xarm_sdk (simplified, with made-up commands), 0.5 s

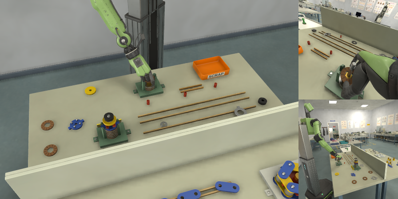R 193 -413 869, 13 30 -95, 85 -52 -4, 31, tips 16 15 108, 16 78 107, 7 45 64, -10 42 57. Base. Camera 752 -1222 1749, -40 57 -72, 83 56 -1
arm.set_servo_cartesian([193.2, -413.1, 869.4, -177.4, -18.7, 57.9])
arm.set_gripper_position(274)
arm.move_thumb(15.8, 15.2, 108.3)
arm.move_index(16.3, 77.7, 107.4)
arm.move_middle(6.6, 44.5, 63.9)
arm.move_ring(-9.8, 42.3, 56.8)
base.move(0.0, 0.0, 0.0)

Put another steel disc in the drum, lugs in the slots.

arm.set_servo_cartesian([192.8, -413.5, 886.4, -177.4, -19.3, 61.3])
arm.set_gripper_position(323)
arm.move_thumb(15.4, 12.1, 112.4)
arm.move_index(15.3, 82.6, 113.5)
arm.move_middle(6.6, 43.8, 71.7)
arm.move_ring(-9.8, 40.2, 63.7)
base.move(0.1, 0.0, 0.0)
